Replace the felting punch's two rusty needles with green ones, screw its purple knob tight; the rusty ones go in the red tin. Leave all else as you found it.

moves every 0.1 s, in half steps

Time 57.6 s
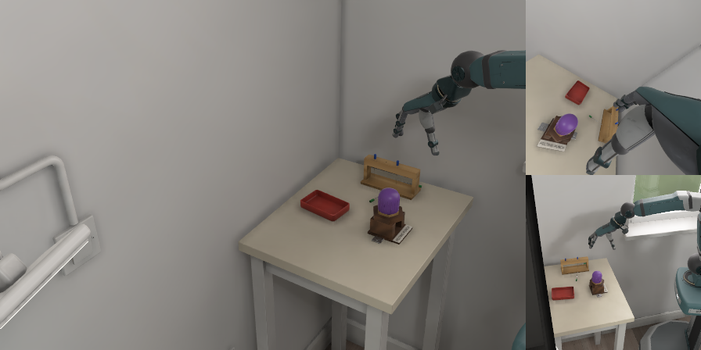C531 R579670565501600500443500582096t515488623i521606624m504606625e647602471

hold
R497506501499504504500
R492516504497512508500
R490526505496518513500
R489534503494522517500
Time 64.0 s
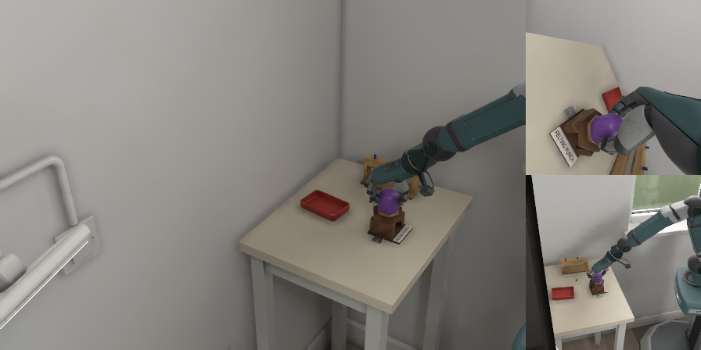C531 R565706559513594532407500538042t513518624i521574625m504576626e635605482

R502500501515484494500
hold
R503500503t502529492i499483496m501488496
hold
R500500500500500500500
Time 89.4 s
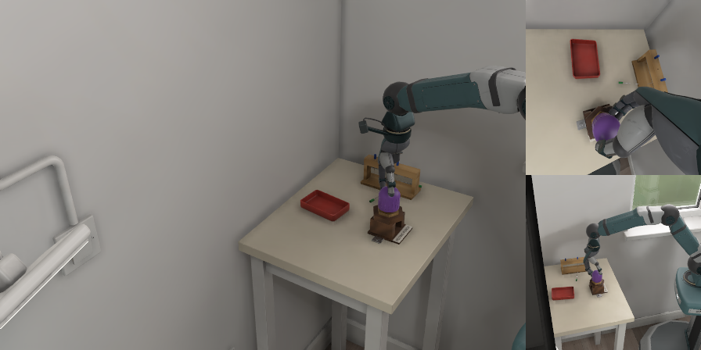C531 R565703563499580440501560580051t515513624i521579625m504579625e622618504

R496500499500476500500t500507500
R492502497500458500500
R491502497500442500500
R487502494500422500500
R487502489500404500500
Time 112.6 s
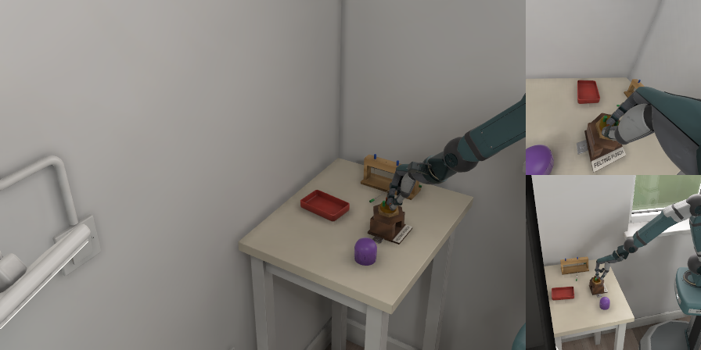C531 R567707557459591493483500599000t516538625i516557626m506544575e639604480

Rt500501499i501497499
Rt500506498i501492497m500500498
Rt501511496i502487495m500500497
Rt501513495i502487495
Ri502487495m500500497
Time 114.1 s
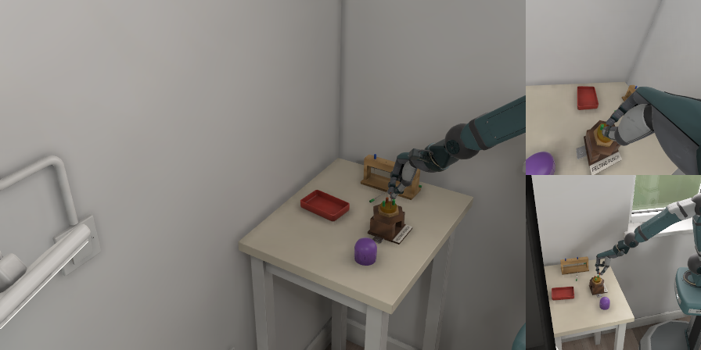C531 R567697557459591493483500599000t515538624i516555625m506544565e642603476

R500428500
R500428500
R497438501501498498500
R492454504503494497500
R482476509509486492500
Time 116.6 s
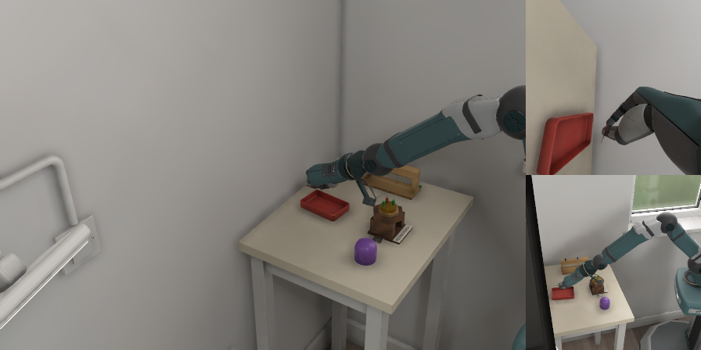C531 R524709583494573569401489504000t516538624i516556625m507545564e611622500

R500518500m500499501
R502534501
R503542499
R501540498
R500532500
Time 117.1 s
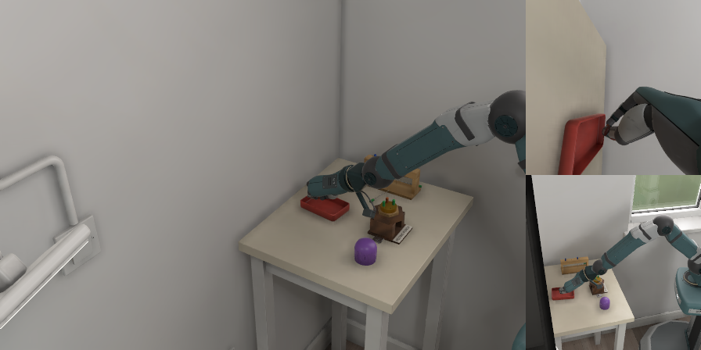C531 R524718583494573568401489504000t516538624i516556625m507544565e608625502

R500522500t500504499i500496499
R500512500t500501500i500499500
Rt500499500i500501500
Rt500497500i500503500
Rt500495500i499505500
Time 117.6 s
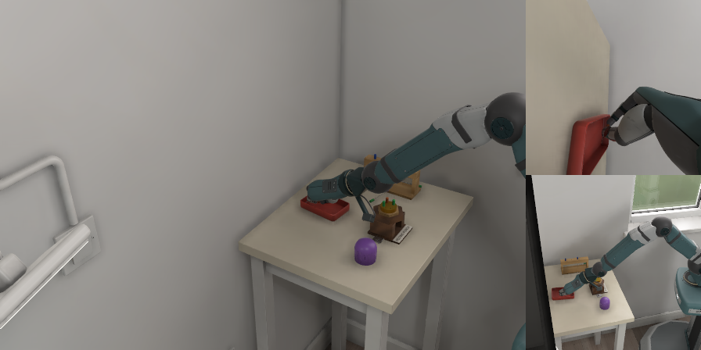C531 R524720583494573568401489504000t516536624i516558626m507544565e607627503

Rt500494500i499506500m500499503
Rm500498504
Ri500502500m500500507
Rm500500505
Rm500501504
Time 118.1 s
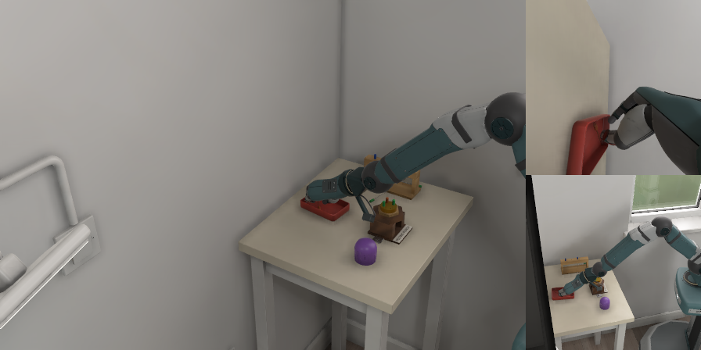C531 R524720583494573568401489504007t516531624i515563626m507543572e607627503

hold
Rm500500502
hold
R503496499
R503474499497502501500
R504450499497504503500t499500500i500498499
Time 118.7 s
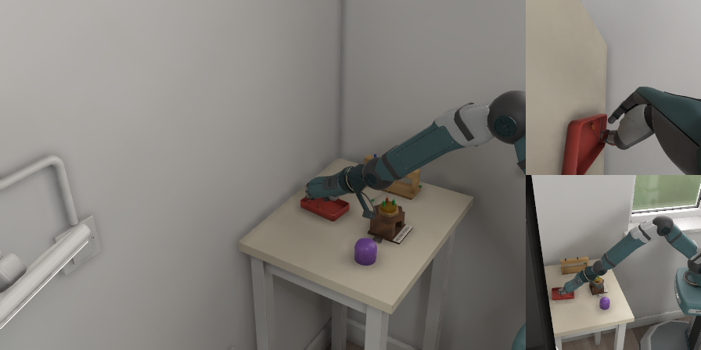C531 R525717583494573568401488505007t516531624i516563626m507543574e608626503

R512452496492508506500t500504499i501494498
R521466492484514510500t500499500i500499500
R532476492475522517500t500504499i500496499
R544480489467530523500t501507498i501493498m500500497
R553480486462536525500t501511497i502489496
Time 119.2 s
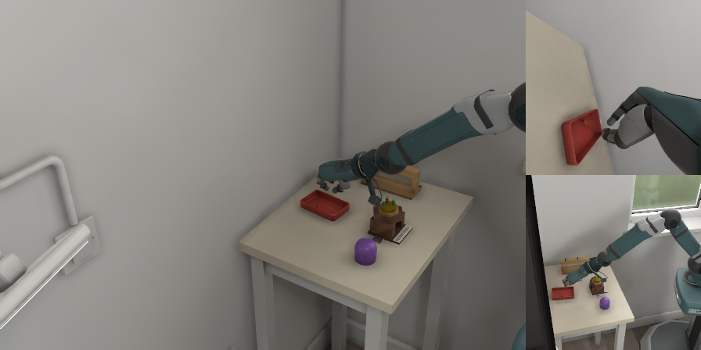C531 R533709579494585552407477527000t516536623i516555623m507543572e615619498

R558480483459538529500m500500497
R558482483461542529500t499493502i499508502m499500503
R560482484461542529500t499493503m500500502
R560482484461542529500i498509503m500500502
R560482484463544530500m500500501
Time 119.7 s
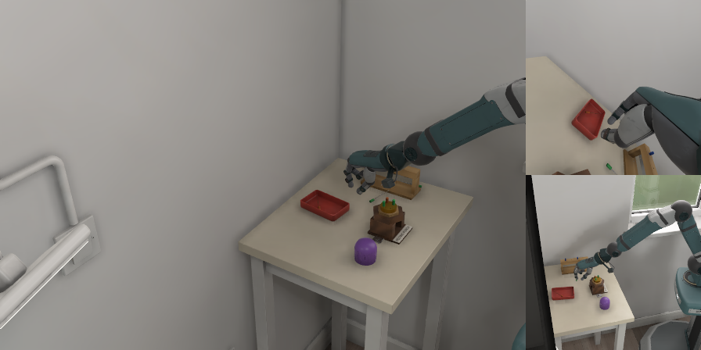C531 R548704573482596523433471569004t515533625i516561625m507543573e626611492

R562484485463546530500t500499500
R562484485463546530500
R561484482465546530500
R561486482467546531500
R561486482467544529500
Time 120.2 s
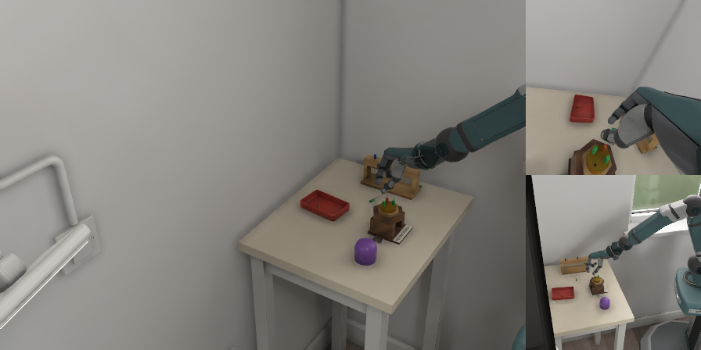C531 R563700567459591504477485596005t515532624i515562625m506543574e637605484

R556488483470542528500
R545490485476534522500
R533494490482526515500
R518496496491514510500
hold
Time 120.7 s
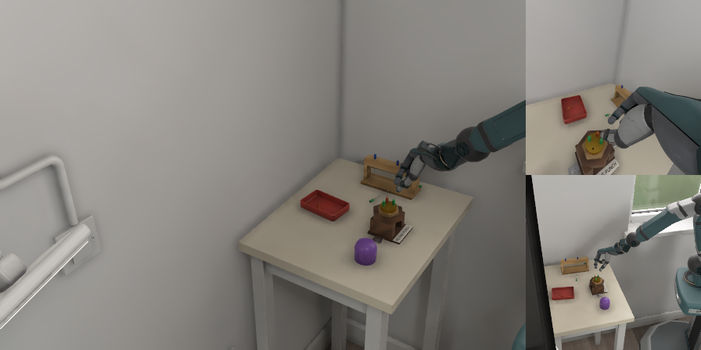C531 R571698564445584501502500600005t515532624i515562625m506543574e643603477

hold
hold
R489514501500498500500
R477526501500496500500
R480520502
R491508501500498500500
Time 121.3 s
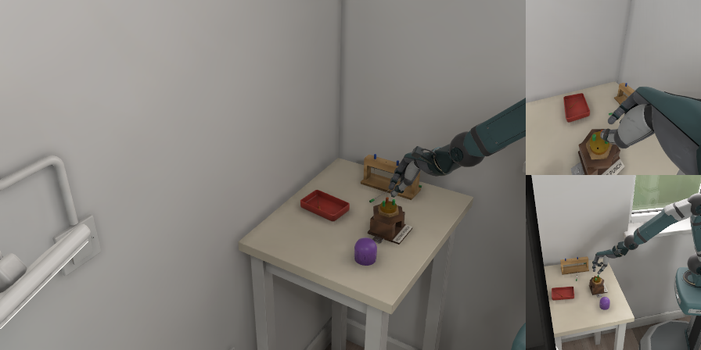C531 R568701564445584500500500600005t515532624i515562625m506543574e641604480

R490512499500498500500
R484526499
R487530500500498500500
R496524501
R500514500
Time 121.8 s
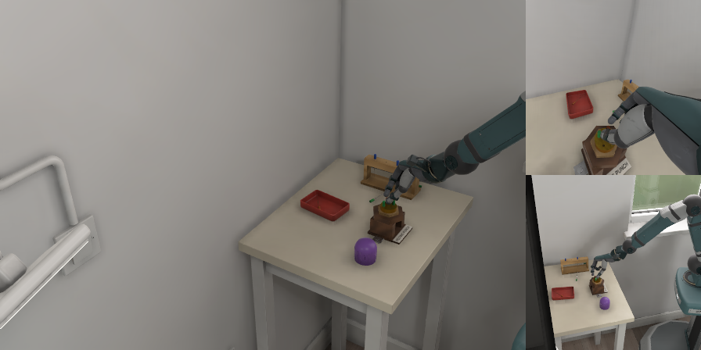C531 R566707564445584499498500600005t515532624i515562625m506543574e637605484

hold
hold
Rt500505500i501495500
hold
Rt500505500i501495500
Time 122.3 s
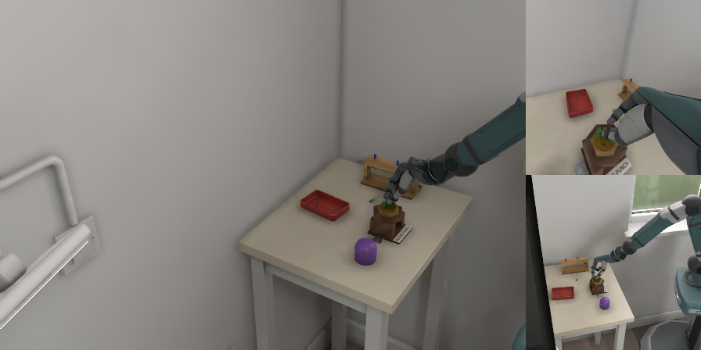C531 R566708564445584499498500600000t515536624i516558626m506543574e637605484

Rt500505500i501495500
Rt500504500i500495500
Rt500502499i500497499
Rt501506497i501493497m500500498
Rt501512495i502489495m500500497
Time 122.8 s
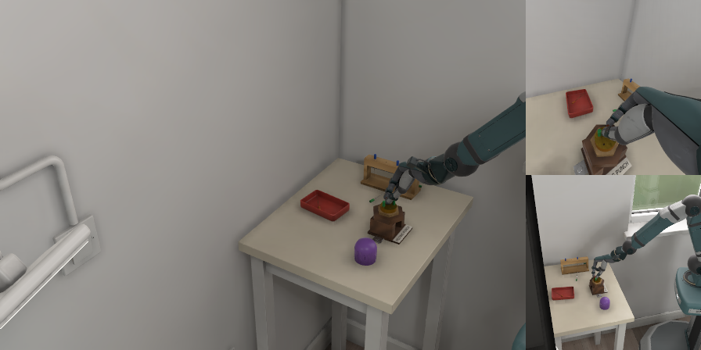C531 R566708564445584499498500600000t516537624i516555625m506543573e637605484

Rt501513495i502488495m500500497
Rm500500497
Rm500500497
Rm500500497
Rm500500497
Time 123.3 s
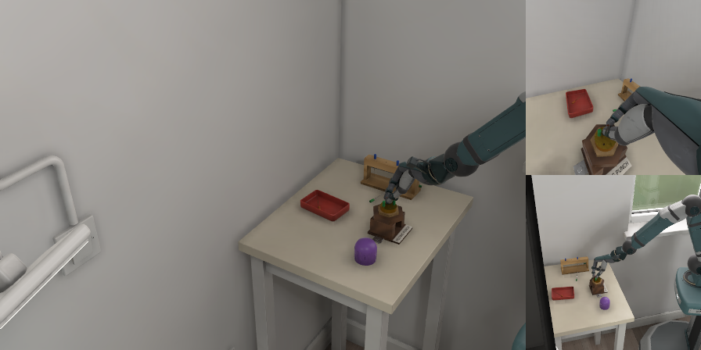C531 R566708564445584499498500600000t515538624i516555625m506543569e637605484

R500496500
R500478500m500500497
R500456500
R500438500
R500430500m500501497
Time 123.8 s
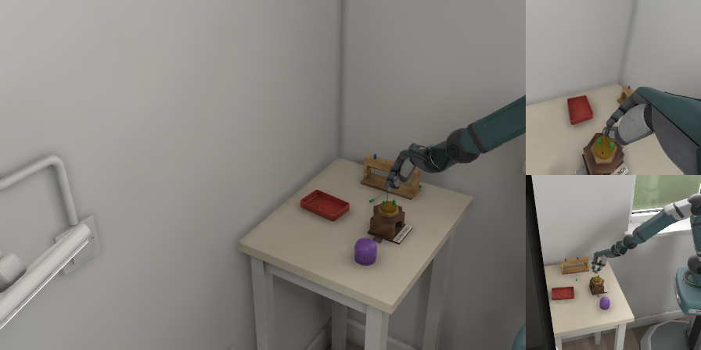C531 R566697564445584499498500600000t515538624i516555625m506544565e640604480

R500426500
R500428500
R496440501503496499500
R491456503506492496500
R479476508512482489500
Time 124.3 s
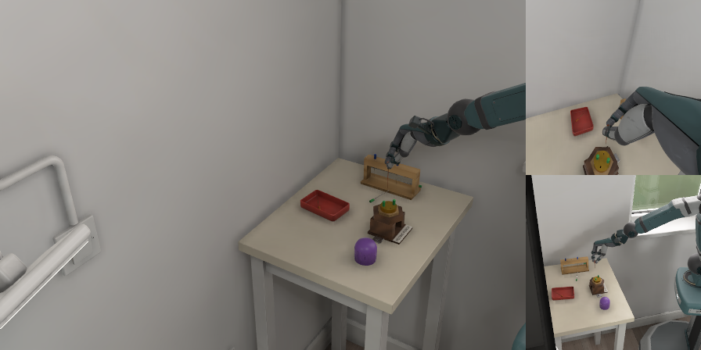C531 R565682565448585499494497600000t515538624i516555625m506545563e646602473

R467490512518474483500
R454498519525464477500
R447498520533458471500
R443500519535454470500
R441500519537454470500
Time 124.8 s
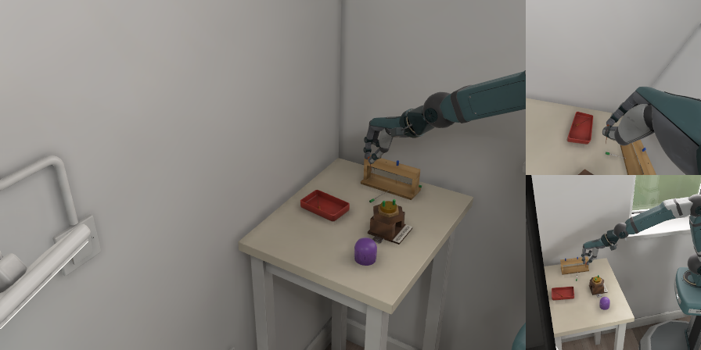C531 R552681570470595509455478587000t515538624i516555625m506545563e639604480

R441508519537454470500
R441518519537456470500
R442538517539456471500
R442554517542456469500
R442566517542456469500
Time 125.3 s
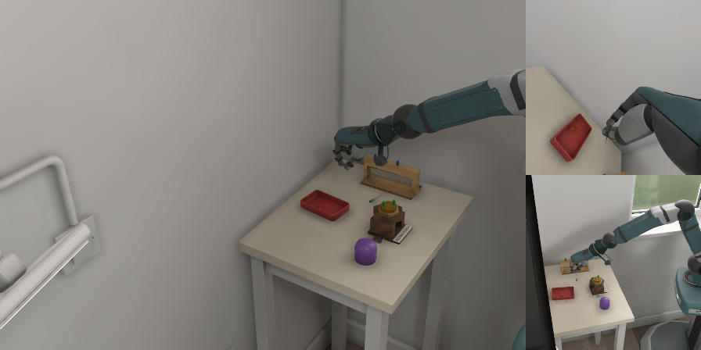C531 R538691577489593535418472550000t515538624i516555625m506545563e627610489

R444572517541458471500
R446572516541460471500
R451570515540464473500
R458556512534470480500
R468542506526478485500
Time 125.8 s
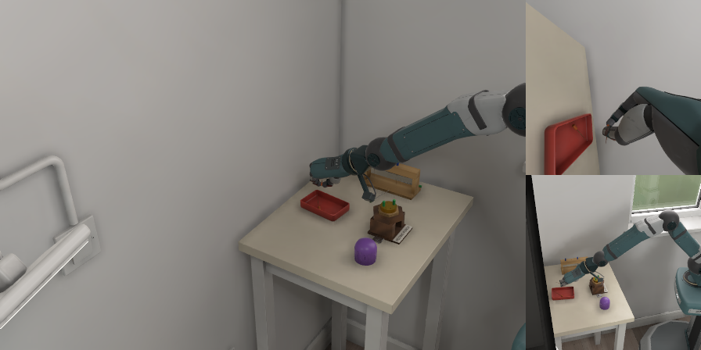C531 R525707582494578562402483512000t515538624i516555625m506545563e613620499

R484520503513488492500
R496506501
hold
hold
R500518500
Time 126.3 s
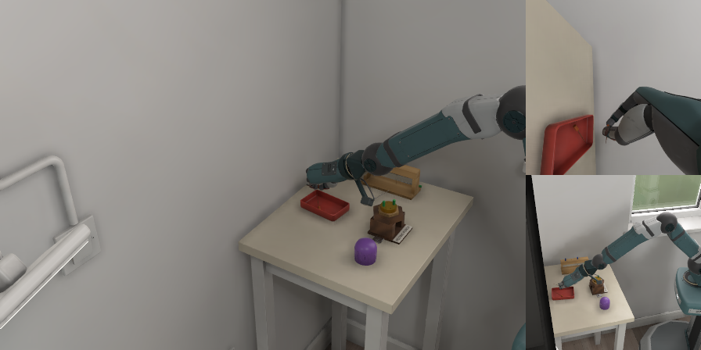C531 R524709582494576565401485508000t515538624i516555625m506545563e611622500

R500536500
R500544500
R500538500
R500530500
R500522500t501509497i502491497
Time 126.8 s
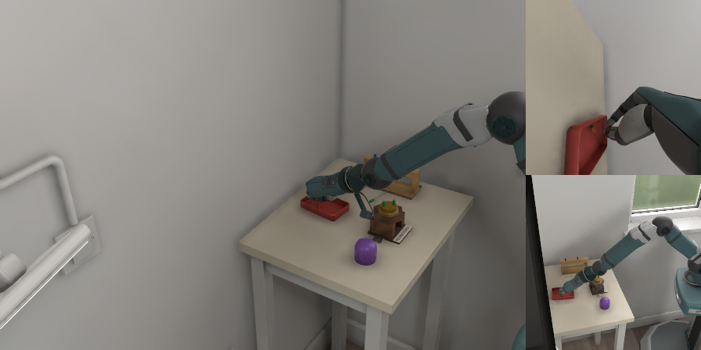C531 R524719582494576565401485508000t515538624i516555625m506545563e608626503

R501514498t500503499i500497499
Rt500499500i500501500
Rt500497500i499503500
Rt500495500i499505500
Rt500494500i499506500m500500502
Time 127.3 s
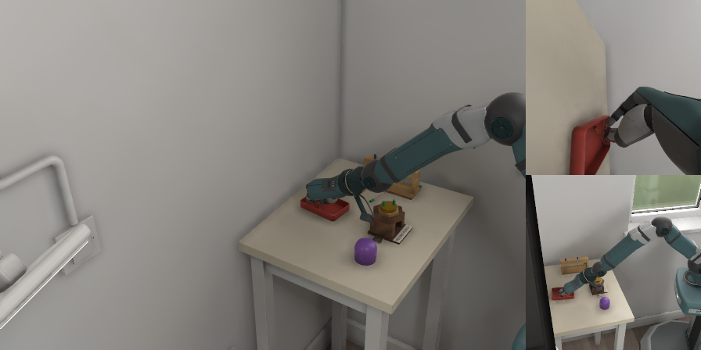C531 R524721582494576565401485508002t515534624i516559625m506545563e607627503

Rt500496500m500499507
Rm500499505
hold
Rm500499504
hold
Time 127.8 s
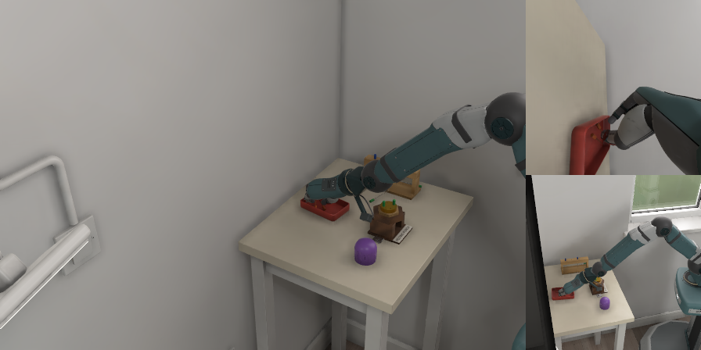C531 R524720582494576565401485508006t515531624i515563625m507543570e607627503

hold
R501468503m500500502
R505436504m500501502
R514412502496502499500
R523402506493506496500
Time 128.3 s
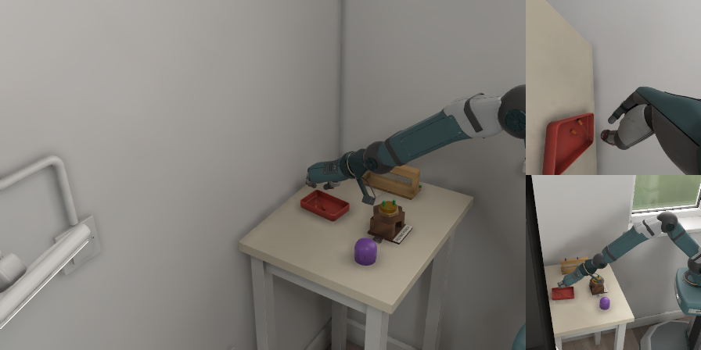C531 R526706583495577564401486510007t515531624i515563625m507543573e612622500

R533400509491508495500m500501501
R541404511489510494500
R550422514485512493500
R561442518484516492500
R577464523478520491500
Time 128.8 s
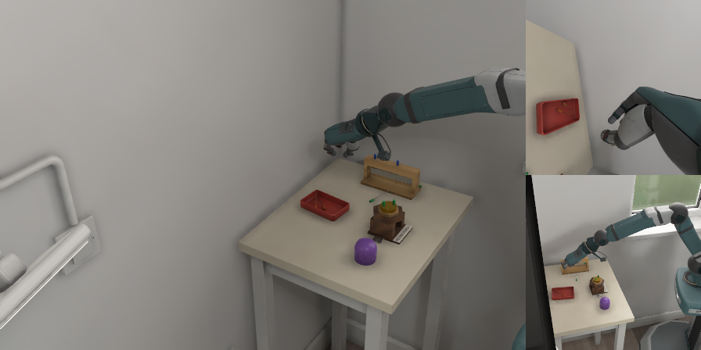C531 R539686585506584553403494522007t515531624i515563625m507544574e622613494

R589478525474524489500
R598486528472526489500
R601486531472528489500
R603486534470530490500
R602488536470532490500
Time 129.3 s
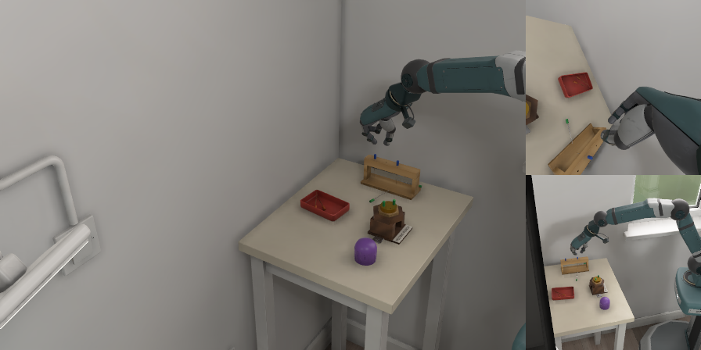C531 R566682591525594525412511546007t515531624i515563625m507544574e629612496

R604488536470534490500
R603490538470534490500
R596498536472532491500
R586514533475528492500
R571538528479524493500
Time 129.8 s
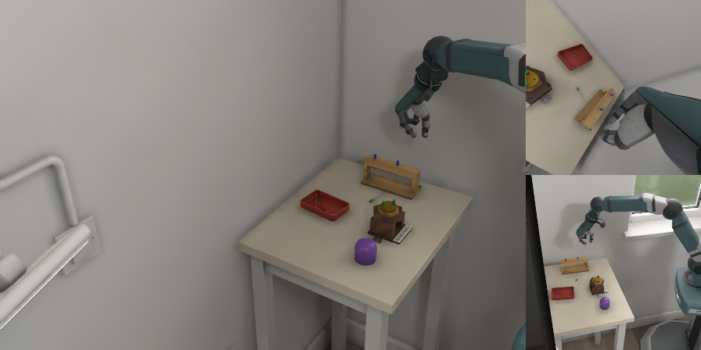C531 R591682598535593492429532563007t515531624i515563625m507544574e632616506

R556558523485518495500
R539570517491512497500
R526572511494508498500
R520574509494506498500
R516572508494506498500
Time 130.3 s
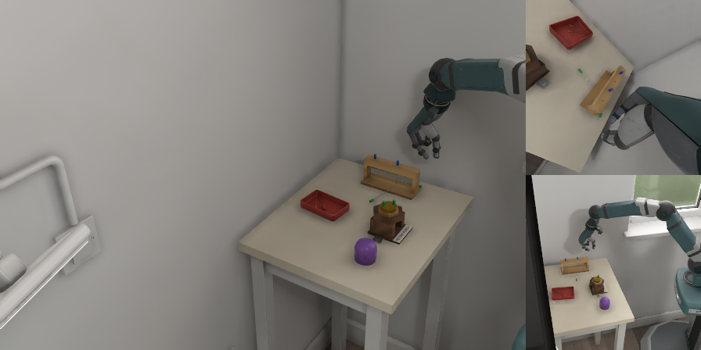C531 R599701601536591480437539567007t515531624i515563625m507544574e633621514

R515564507496506499500
R513550504498504499500
R508530503498502499500
hold
R500500500
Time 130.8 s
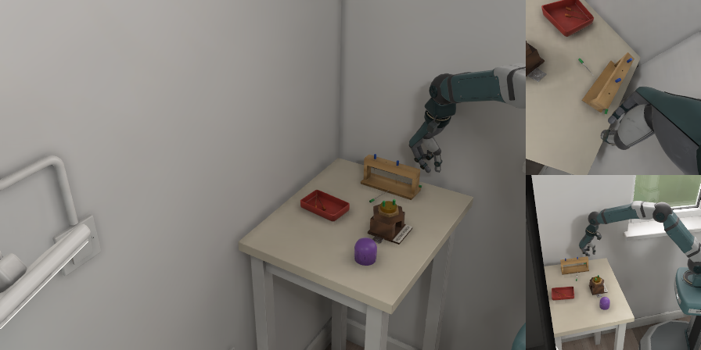C531 R601710602536591477439541568007t515531624i515563625m507544574e633624518

hold
hold
Rt500495501i500506501m499500504
Rt500482503i499520503m498505523
Rt500468502i502531501m497528544
Rt500465499i505535498m499551545
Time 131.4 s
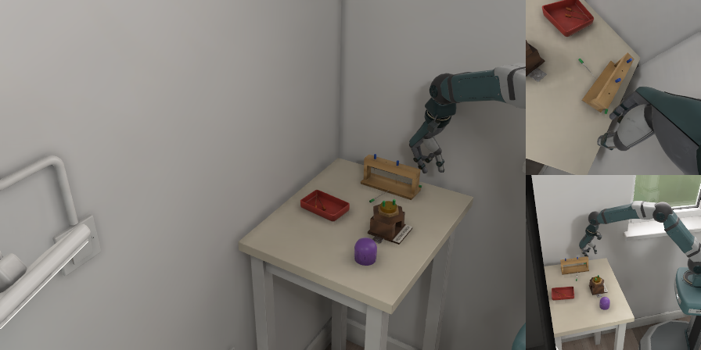C531 R601710602536591477439541568033t515516627i516580628m505548597e633624518

Rt500472496i504526495m502550528
Ri502514497m499534509
Ri502505499m499520501
hold
Rm499507499
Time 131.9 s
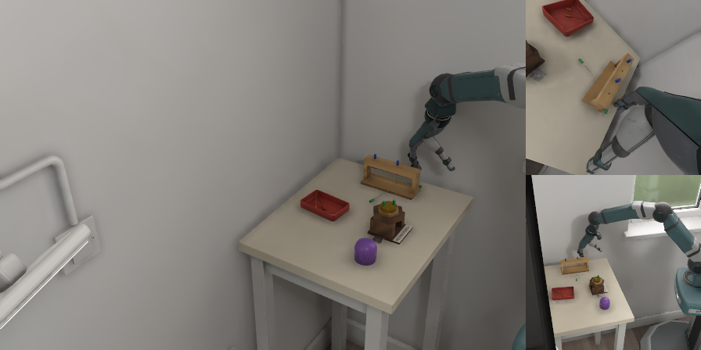C531 R601710602536591477439541568096t515488623i521606624m504604626e633624518

hold
hold
hold
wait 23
R500516500
R497532501
